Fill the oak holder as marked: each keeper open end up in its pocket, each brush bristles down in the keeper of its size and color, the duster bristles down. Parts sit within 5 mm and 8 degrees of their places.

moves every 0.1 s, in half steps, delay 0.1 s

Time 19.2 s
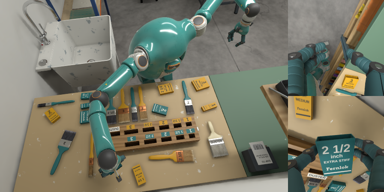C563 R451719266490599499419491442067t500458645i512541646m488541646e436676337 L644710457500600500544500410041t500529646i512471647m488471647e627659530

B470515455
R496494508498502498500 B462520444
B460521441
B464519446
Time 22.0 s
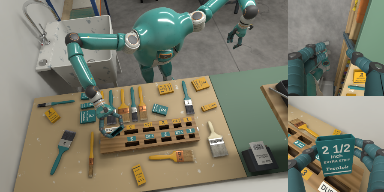C563 R452707308548543424422480440066t500458645i512541646m488541646e397658417 L640710453500600500521500402041t500529646i512471647m488471647e641659528

R606508485480530464500
R598516487486538470500
R596518487490542476500e563544382
R590524487498546484500e589540373
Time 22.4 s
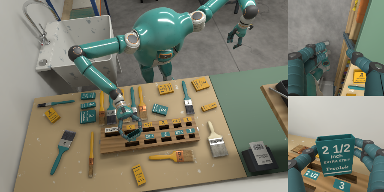C563 R474709305540518410409495458066t500458645i512541646m488541646e403666398 L640710453500600500521500402041t500529646i512471647m488471647e641659528

R582524486506546492500
R562532488510538498500
R540534490506526500500
R518522494504514500500
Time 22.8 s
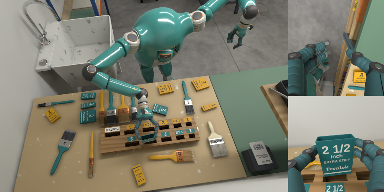C563 R494716302509517402400503492066t500458645i512541646m488541646e423674374 L640710453500600500521500402041t500529646i512471647m488471647e641658528

R506508498
hold
hold
R496510500
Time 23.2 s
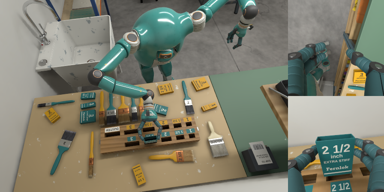C563 R496719301502519402400503498066t500458645i512541646m488541646e428676371 L640710453500600500521500402041t500529646i512471647m488471647e641658528

R494518500502502498500
R496518500
R500512500
R500510500
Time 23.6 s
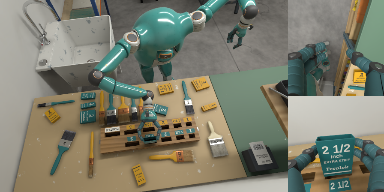C563 R495721301502520402400504499066t500458645i512541646m488541646e428677370 L640710453500600500521500402041t500529646i512471647m488471647e641658528

R498508498
R496506496
R496504496
R496504498
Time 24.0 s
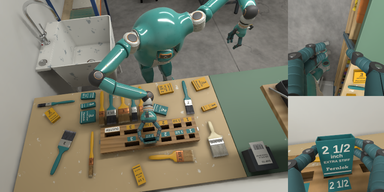C563 R495723301502520402400504499066t500458645i512541646m488541646e428678370 L640710453500600500521500402041t500529646i512471647m488471647e641658528

R498506500498500502500
R502512504492500502500
R504516510488500502500
R504522512486500504500
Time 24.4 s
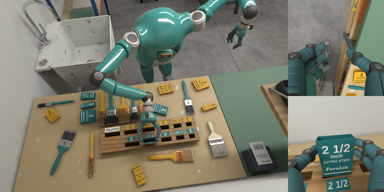C563 R495725301502517402400504499066t500458645i512541646m488541647e429680370 L640710453500600500521500402041t500529646i512471647m488471647e641658528

R506524512486500504500
R504528510488500502500
R502528506
R500522502496500500500
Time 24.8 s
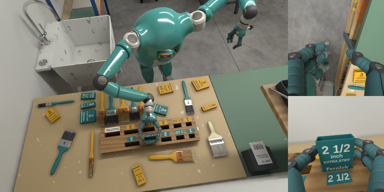C563 R496730303501508400400501499066t500458645i512541646m488541647e432686368 L640710453500600500521500402041t500529646i512471647m488471647e641658528

R500514500498500500500
hold
hold
hold
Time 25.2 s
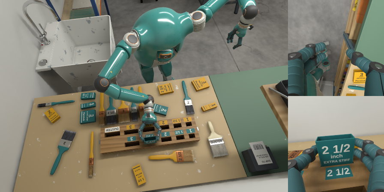C563 R496733303501506400400501499066t500458645i512541646m488541647e433688367 L640710453500600500521500402041t500529646i512471647m488471647e641658528

R500502500t500503500i500498500m500498500
Rt500499500i500499500m500499500
R500500502t500498500i500502500m500501500
R500496504t500498500i500503500m500503500
R500486510t500497500i500504500m500504500
R498476520
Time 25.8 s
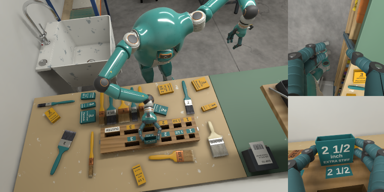C563 R496733304501506400400501499070t500456645i512543646m488543647e433688367 L640710453500600500521500402041t500529646i512471647m488471647e641658528

R496462534
R492452542t500496500i500504500m500504500e484468510
R484462536504506492500t500491500i500509500m500509500
R474478526510512480500
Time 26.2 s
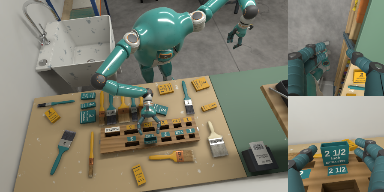C563 R494724311501507400400502499079t500451645i512547646m488547647e430683369 L640710453500600500521500402041t500529646i512471647m488471647e641658528

R460488516518520456500t500495500
R446490510522530432500
R444492506524538420500
R444494506524544416500
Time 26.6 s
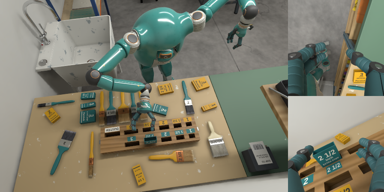C563 R486722315491520402406531515092t500445645i512554646m488554647e424679373 L640710453500600500521500402041t500529646i512471647m488471647e641658528

R444496508520548414500
R444496508516552416500
R440498508514558418500
R438500510512562422500
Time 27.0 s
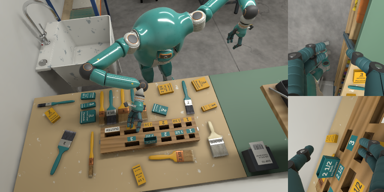C563 R472721317477547415461576552092t500445645i512554646m488554647e416675380 L640710453500600500521500402041t500529646i512471647m488471647e641658528

R434500514508566424500
R432500516506568426500
R430500518506572430500
R428500520504574434500
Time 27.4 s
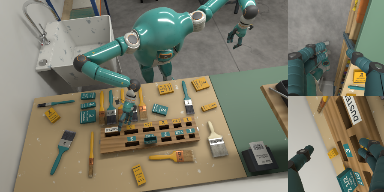C563 R458722321470567432535574557092t500445645i512554646m488554647e409669388 L640710453500600500521500402041t500529646i512471647m488471647e641658528

R426502522504578438500
R424504524504580442500
R422504526502584444500
R424504528502586450500
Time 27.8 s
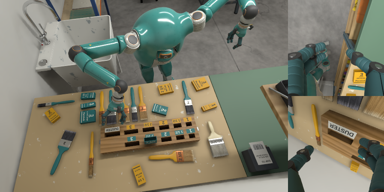C563 R442723326470583452588544520092t500445645i512554646m488554647e403663400 L640710453500600500521500402041t500529646i512471647m488471647e641658528

R424504530504588454500e484490540
R424506530504590458500
R426506530504592464500
R428510532506594472500
